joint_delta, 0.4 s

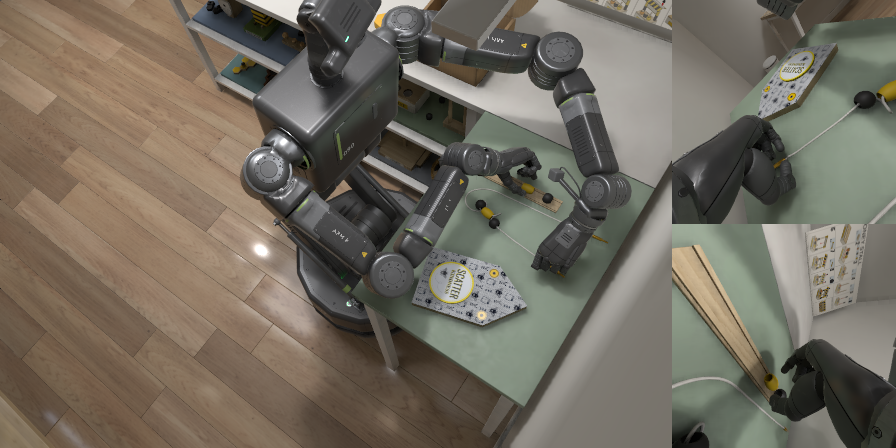R joints 66 -1 -84 101 24 -64 -5, 405 216 36, 64 6 -76, -9 100 0, 22, tips 15 21 124, 15 73 125, 6 44 74, -10 40 66, -21 39 60. L joints 89 29 -97 69 123 -61 -69, 546 90 17, -1 0 -100, 11 99 0, 6, tips 18 -32 106, 18 -62 108, 6 -43 74, -10 -41 66, -21 -39 60. Torso joints 232. Base. Camera 674 -471 1283, -40 23 -89, 73 66 -16

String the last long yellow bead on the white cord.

R484504488488485522497499t500499500i500500500m500500499r500500499l500500500 L472483503483491510480501t500500500i500501500m500500500r500500499l499500499 B500500500
